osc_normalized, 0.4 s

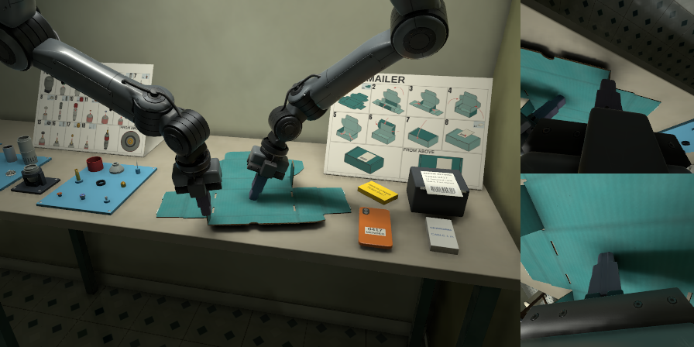R 271 -110 15, 2 38 -93, -3 -92 -38, 0. L 136 5 66, 25 -9 -96, 3 100 -9, 0. Base. Camera -628 -66 543, 89 -6 -46, -8 -100 -2

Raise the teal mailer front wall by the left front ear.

[0.000, 0.000, 0.000, 0.000, 0.000, 0.000, 1.00, 0.338, -0.004, 0.068, -0.025, 0.000, -0.008, 1.00, 0.000, 0.000, 0.000]
